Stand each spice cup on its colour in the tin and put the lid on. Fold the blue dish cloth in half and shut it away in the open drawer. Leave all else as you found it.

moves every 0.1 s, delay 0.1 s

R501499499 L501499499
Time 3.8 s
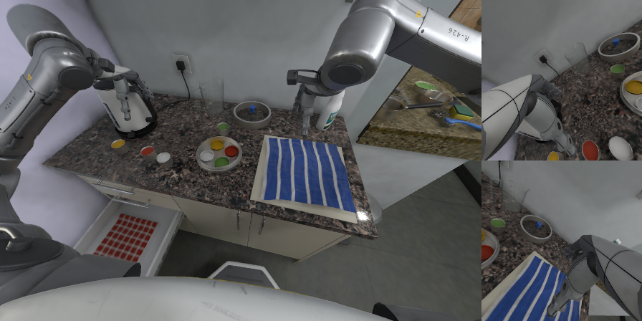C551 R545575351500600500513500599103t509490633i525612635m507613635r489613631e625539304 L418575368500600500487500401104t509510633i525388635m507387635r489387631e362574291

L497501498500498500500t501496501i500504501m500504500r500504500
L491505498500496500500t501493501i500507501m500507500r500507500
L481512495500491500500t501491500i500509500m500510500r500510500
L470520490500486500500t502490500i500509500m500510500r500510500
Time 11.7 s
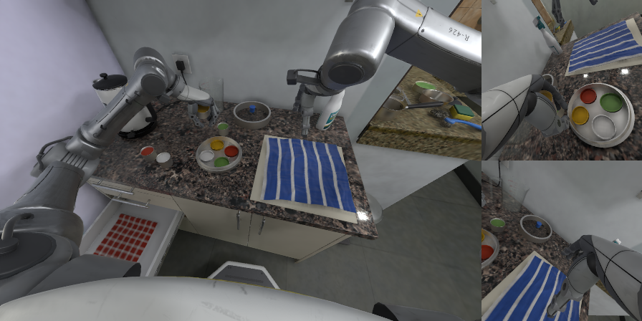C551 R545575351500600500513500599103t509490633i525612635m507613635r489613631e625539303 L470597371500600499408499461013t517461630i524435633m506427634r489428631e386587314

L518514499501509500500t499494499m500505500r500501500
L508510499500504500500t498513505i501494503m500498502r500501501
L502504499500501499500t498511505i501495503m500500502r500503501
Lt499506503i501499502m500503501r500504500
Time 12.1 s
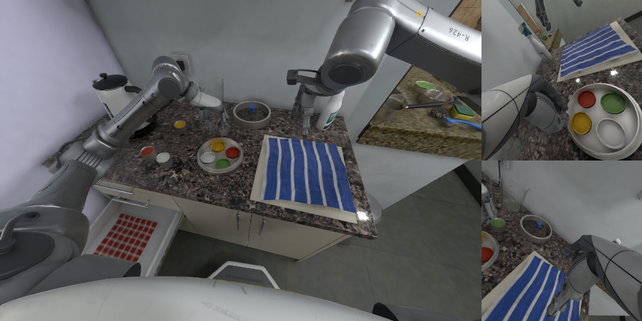C551 R545575351500600500513500599103t509490633i525612635m507613635r489613631e625539303 L477602371500600499404500473014t516463633i524435635m506429635r489430631e392590317

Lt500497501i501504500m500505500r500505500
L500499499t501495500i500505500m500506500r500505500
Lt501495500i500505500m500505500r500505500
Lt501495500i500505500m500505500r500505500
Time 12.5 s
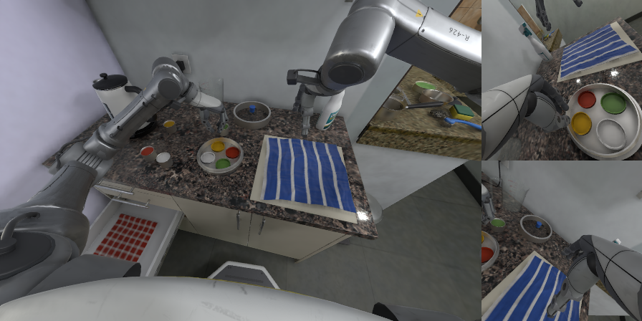C551 R545575351500600500513500599103t509490633i525612635m507613635r489613631e625539303 L477602371500600500404500473009t516462634i525439636m506435636r489436631e392590317

Lt501496500i500506500m500506500r500505500
Lt500501500i500501500m500501500r499500500
L496499501500498501500t499506500i500492500m500495500r500494500
L489499504501496501500t499509500i500486501m500491500r500490500
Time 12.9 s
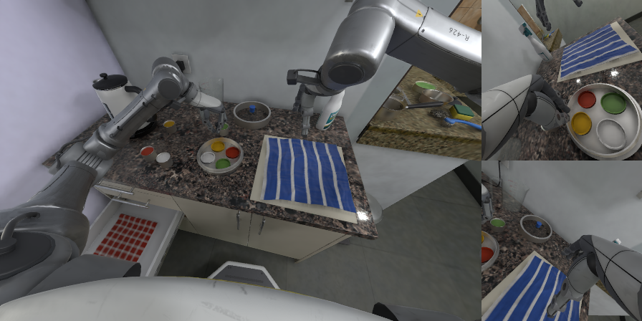C551 R545575351500600500513500599103t509490633i525612635m507613635r489613631e625539303 L476602371500600500404500472002t517459634i525443636m506440636r488439631e392590317

L478499509503491502500t498510500i500486500m500490500r500489500
L468499514504486503500t498511500i500489500m500489500r500490500
L462499517504484503500t498511500i500490499m500489500r500490500
L461499517504483503500t498511500i500490500m500489500r500490500
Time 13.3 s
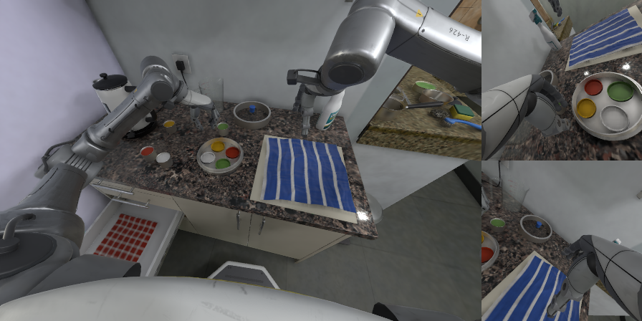C551 R545575351500600500513500599103t509490633i525612635m507613635r489613631e625539303 L465602377497600503410498457030t515472634i525426636m506426636r489426631e387589314

L460499518504483504500t498511500i500489500m500490500r500489500
L460499518505483504500t498511500i500489500m500490500r500489500
L460499518505483504500t498510500i500489500m500490500r500489500
L461499518505483504500t499508500i500491500m500491500r500491500
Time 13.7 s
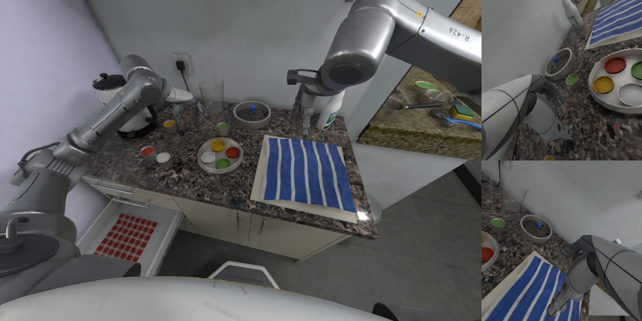C551 R545575351500600500513500599103t509490633i525612635m507613635r489613631e625539303 L447602385491599508424498435058t513486634i525412636m506412636r489411632e379587308

L461499518505482504500r500495500
L461499518505482504500
L464499517504484504500
L468500515504486503500
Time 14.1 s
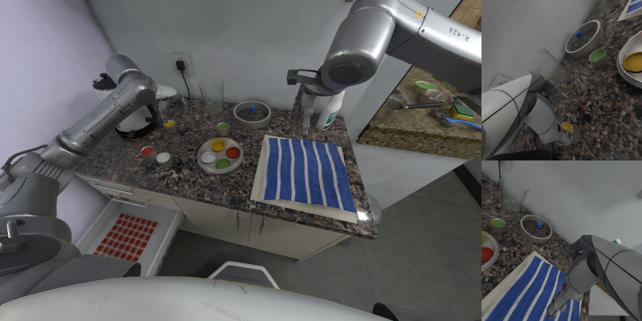C551 R545575351500600500513500599103t509490633i525612635m507613635r489613631e625539303 L429602394483598510444499417071t512492634i525405636m506405636r488405632e375586304

L478504510503490503500
L489508504
L497507501501498501500
hold
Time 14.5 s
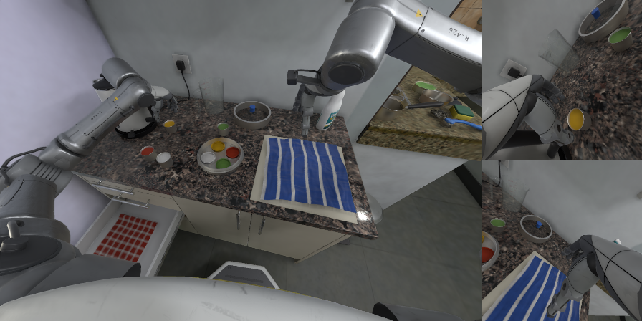C551 R545575351500600500513500599103t509490633i525612635m507613635r489613631e625539303 L421605398479597511454500411071t512492634i525405636m506405636r488405632e374586302

hold
L502504498500501500500t500501500m500501500
L501511498t500498500i500503500m500504500r500504500
L501519498t501495500i500504500m500505500r500505500
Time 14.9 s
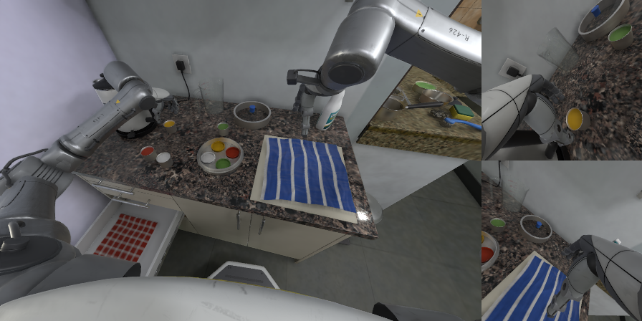C551 R545575351500600500513500599103t509490633i525612635m507613635r489613631e625539303 L421607398479597511454500411071t511493634i525405636m506406636r488405632e374587302

L501524498t501493500m500505500r500505500
L501521498t500498500i500504500m500504500r500505500
L501514499t500498500i500504500r500503500
L501507499t500501500i500500499m500501500
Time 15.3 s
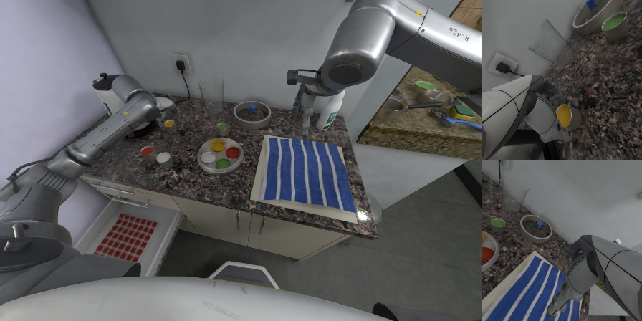C551 R545575351500600500513500599103t509490633i525612635m507613635r489613631e625539303 L421616398479597511454500411060t512487634i525410636m506412636r489412632e375592299

Lt500494499i500502499m500502499
Lt500500499i500502500m500501500
Lt500499500m500501500
hold
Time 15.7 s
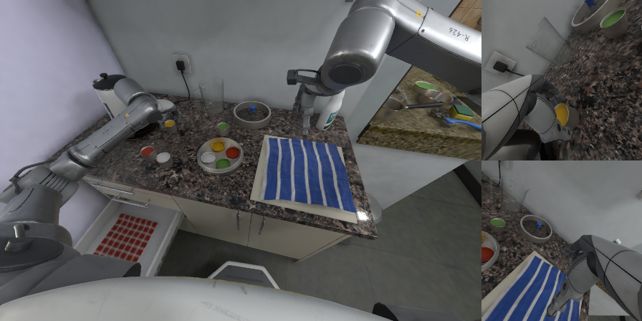C551 R545575351500600500513500599103t509490633i525612635m507613635r489613631e625539303 L421617398479597511454500411056t513485634i525413635m506413635r489412632e375593299

Lt501496500i500503500m500503500r500504500
Lt501495500i500505500m500505500r500505500
Li500505500m500505500r500505500
Lt501496500i500505500m500505500r500505500
Lt500501500i500505500m500501500r500505500
